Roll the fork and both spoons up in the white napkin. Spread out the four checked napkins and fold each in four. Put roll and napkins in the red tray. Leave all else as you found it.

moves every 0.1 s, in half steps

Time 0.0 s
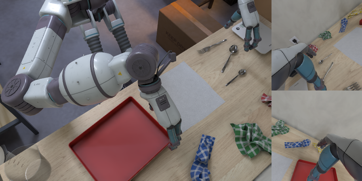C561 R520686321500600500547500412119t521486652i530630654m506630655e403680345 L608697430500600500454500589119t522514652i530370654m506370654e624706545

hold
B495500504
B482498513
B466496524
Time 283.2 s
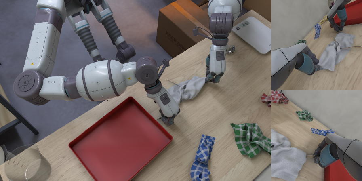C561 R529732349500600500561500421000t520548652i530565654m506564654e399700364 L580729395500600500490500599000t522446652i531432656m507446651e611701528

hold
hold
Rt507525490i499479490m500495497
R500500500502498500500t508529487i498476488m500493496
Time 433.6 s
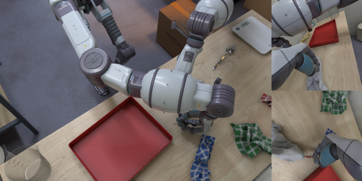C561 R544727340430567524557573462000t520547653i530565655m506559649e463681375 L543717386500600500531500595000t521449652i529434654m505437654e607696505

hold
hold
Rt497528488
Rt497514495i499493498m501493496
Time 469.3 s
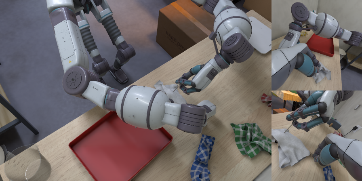C561 R561730343501600500579499561000t520552653i530564655m506560651e445700369 L543711379443576530534488593000t519452652i530438655m506438653e600703493

hold
hold
hold
hold
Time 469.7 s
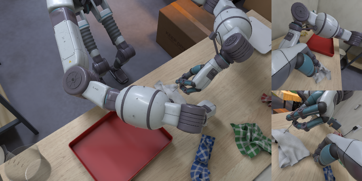C561 R561730343501600500579499561000t520552653i530564655m506560651e445700369 L543711379443576530534488593000t519452652i530438655m506438653e600703493

hold
hold
hold
hold
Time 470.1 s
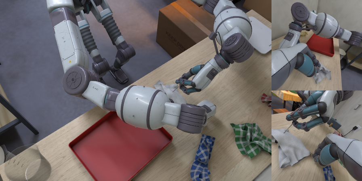C561 R561730343501600500579499561000t520552653i530564655m506560651e445700369 L543711379443576530534488593000t519452652i530438655m506438653e600703493

hold
hold
hold
hold
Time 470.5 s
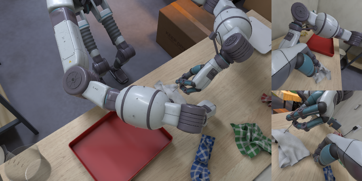C561 R561730343501600500579499561000t520552653i530564655m506560651e445700369 L543711379443576530534488593000t519451652i530438655m506438653e600703493

hold
hold
hold
hold
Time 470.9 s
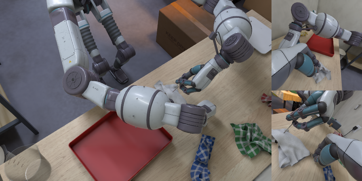C561 R561730343501600500579499561000t520552653i530565655m506560651e445700369 L543711379443576530534488593000t519451652i530438655m506438653e600703493

hold
hold
hold
hold
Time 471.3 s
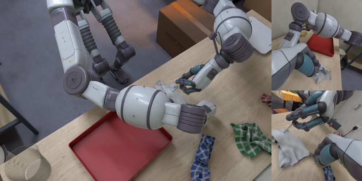C561 R561730343501600500579499561000t520552653i530565655m506560651e445700369 L543711379443576530534488593000t519451652i530438655m506438653e600703493

Li500499500
hold
Lt501498499
hold
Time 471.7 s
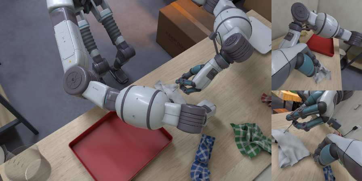C561 R561730343501600500579499561000t520552653i530565655m506560651e445700369 L543711379443576530534488593000t519451652i530438655m506438653e600703493

R500524498
hold
hold
hold
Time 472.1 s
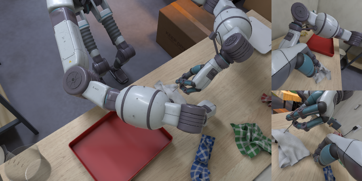C561 R561730343501600500579499561000t520551653i530565655m506560651e445700369 L543711379443576530534488593000t519452652i530438655m506438653e600703493

hold
hold
hold
hold
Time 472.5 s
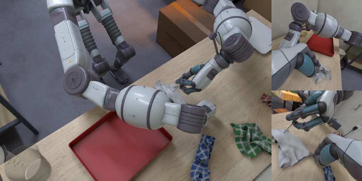C561 R561730343501600500579499561000t520551653i530565655m506560651e445700369 L543711379443576530534488593000t519452652i530438654m506438653e600703493

hold
hold
hold
hold
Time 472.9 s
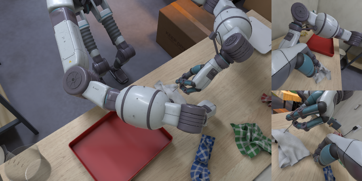C561 R561730343501600500579499561000t520551653i530565655m506560651e445700369 L543711379443576530534488593000t519452652i530438655m506438653e600703493

hold
hold
hold
hold
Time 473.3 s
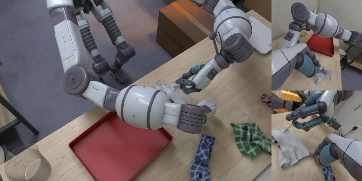C561 R561730343501600500579499561000t521551653i530565655m506560651e445700369 L543710379443576530534488593000t519452652i530438654m506438653e600703493

hold
hold
hold
hold
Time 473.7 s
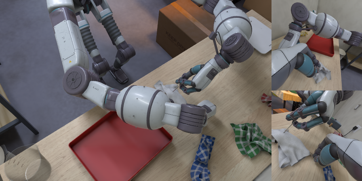C561 R561730343501600500579499561000t521551653i530565655m506560651e445700369 L543711379443576530534488593000t519452652i530438654m506438653e600703493

Lt501497500
hold
hold
hold
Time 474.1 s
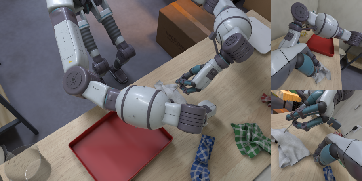C561 R561730343501600500579499561000t521551653i530565655m506560651e445700369 L543710379443576530534488593000t519452653i530438655m506438653e600703493

hold
hold
hold
hold
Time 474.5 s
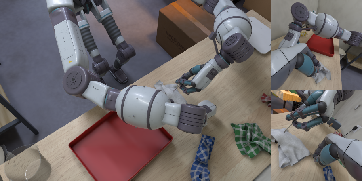C561 R561730343501600500579499561000t521551653i530565655m506560651e445700369 L543710379443576530534488593000t519451653i530438655m506438653e600703493

hold
hold
hold
hold
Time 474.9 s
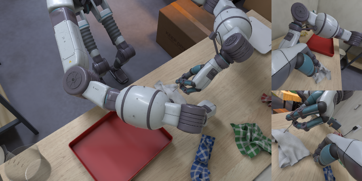C561 R561730343501600500579499561000t521551653i530565655m506560651e445700369 L543710379443576530534488593000t519451653i530438655m506438653e600703493

Lt501498499
hold
Li500498500
Li500498500
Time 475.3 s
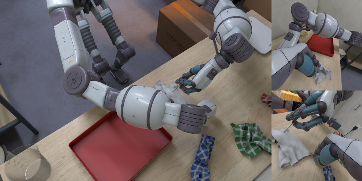C561 R561730343501600500579499561000t521551653i530565655m506560651e445700369 L543711379443576530534488593000t519452652i530438655m506438653e600703493

Li500498500
Li500498500
Li500498500
Li500498500
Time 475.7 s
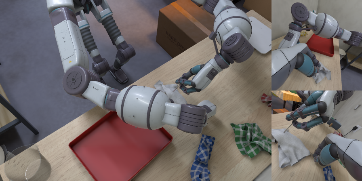C561 R561730343501600500579499561000t521551653i530565655m506560651e445700369 L543710379443576530534488593000t519452652i530438655m506438653e600703493

Li500498500
Li500499500
hold
hold
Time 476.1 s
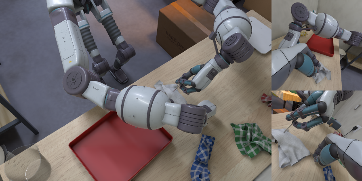C561 R561730343501600500579499561000t521551653i530565655m506560651e445700369 L543711379443576530534488593000t519452652i530438655m506438653e600703493

hold
L502504496498502500500
L500502496496504498500
L499502494496504496500
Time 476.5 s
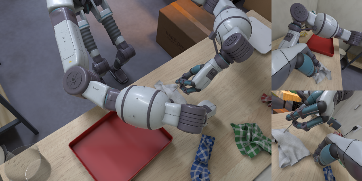C561 R561730343501600500579499561000t521551653i530565655m506560651e445700369 L543711379443577530534489593000t519452652i530439654m506438653e600703493

L499502494495506493500
L499502494493506491500i500498500
L499502494493508491500i500498500
L497502492493508491500i500498500
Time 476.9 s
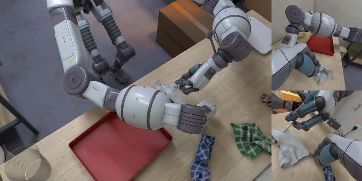C561 R561731343501600500579499561000t521551653i530565655m506560651e445700369 L543711378450582529538491592000t519452652i530439654m506438653e600702491

R500524498 L497500492491508489500i500498500
L497500492489510489500i500498500
Rt501506498 L497502494489510489500i500498500
Rt501507498m500504502 L497502492491510489500i500498500
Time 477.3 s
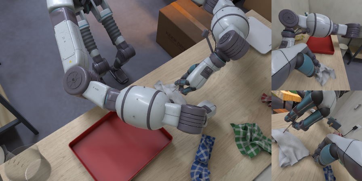C561 R561731343501600500579499561000t521551653i530565655m506560651e445700369 L542710377458587526543494590000t519452652i530439654m506438653e599701490

R498524498t501508497i499494497m500503502 L497502492491510489500
Rt502509497i499493497 L497502492491510489500
R498522498t502510497 L497502494491508489500
R500522498t502511497i500492498 L497500494491508489500i500502499m500501500
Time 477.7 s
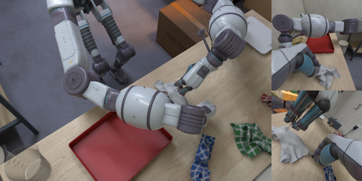C561 R561731343501600500579499561000t521552653i529565654m507560651e445701369 L541710376467592522549497587000t519452652i530439654m506438654e599699488

Rt502512496i500491497m500502501 L497502494491508489500
R500520498t502512496 L497502492491508489500t502493498i500504498m500503499
L497502492491510489500t503480493i499511495m501506497
R498522498t502514495i499491496m500500501 L497502490491510489500t505470488i499516492m501509496e500488498
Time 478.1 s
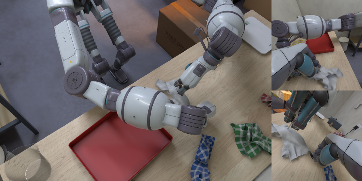C561 R562732343501600500579499561000t520552653i530563654m506561652e445701369 L541710374477596517555498583000t519453652i530442653m506440653e598698487

R498524498t502513496i499492497 L497504490489510489500t504474490i498513493m501506497
Rt501505498i500498499m499502502 L497504490489510489500t506476491i499514494m500503499
R500524498t501501499i501500500m499503502 L497504490491510489500t506477492
Rt501501499i501501500m499504502 L497504490491510489500t504484494i496508496m500503498
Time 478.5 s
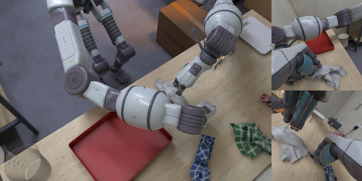C561 R561732343501600500579499561000t520550653i530563654m506561652e445701369 L540711373487599511561500579000t520447651i535445652m506441653e598696486

L497504490491510489500t503494498i495497500m500498500
Rm500504502 L497504490491508489500t504489496i495503498m501503499
L497504490491508489500m501502499
Ri501502501 L499506492493508491500t505486494i499507496m501505497
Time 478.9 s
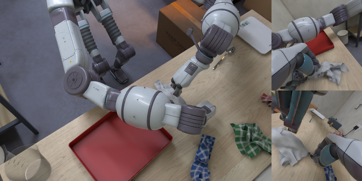C561 R561732343501600500579499561000t520549653i530562654m506562652e445701369 L539711371495600504566500575000t518446651i530442653m506438654e598696485

L501506492493506491500t506482493i499509495m500506496
Rt500502499 L503506492495504493500t506479491i499512494m500507496
L503504494496504496500t507477490i499514493m501509496
Lt508474488i500516491m502510495
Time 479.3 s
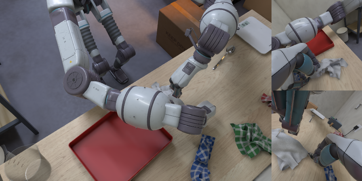C561 R561732343501600500579499561000t520549653i531562654m506562652e445701369 L539711370500600500569500572000t517444650i529441653m505437654e598695485

Rm500502502 L500504496t508475488i500516492
Lt506481491i500512494m500508496
Ri500504501 Lt506488495i502507497m500506498
Lt504496497i501502499m500503499
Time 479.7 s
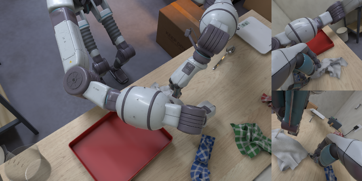C561 R561732343501600500579500561000t519549653i531562653m506562652e445701369 L539711370500600500569500572000t518442650i534443652m504436654e597696485

Lt501504500i498495502m500500501
R500524496i501503501 Lt501507502i500494503m500498501
Lt502506502
hold
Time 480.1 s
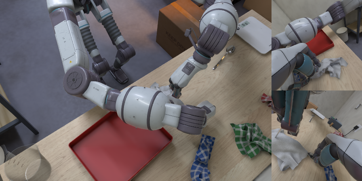C561 R561732343501600500579499561000t520549653i531562653m506561652e445701369 L539711370500600500569500572000t518447650i532437655m504435655e597696485

Lt501499499i500502499m500502499
L502504496t502485494i499511495m501506497
L505506494t504474488i498517491m501510494
Lt504477490m501508496
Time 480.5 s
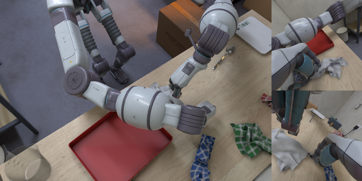C561 R561732343501600500579499561000t520549653i531562653m506561652e445701369 L539711370500600500569500572000t519443649i535442652m504437654e597696485

Lt502488495i497505498m501505498
Lt500499500i497497502m501503499
Lt499506502i498494503m501501500
L502504496t499512504i499493503m501499501
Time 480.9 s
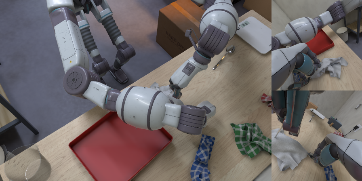C561 R561732343501600500579499561000t520549653i531562653m506561652e445701369 L539711369500600500569500572000t519440648i533440653m504436654e597696485

Lt499511503m500499501
Ri500503501 Lt499511503i501495502
Lm500498501
Lt499509502
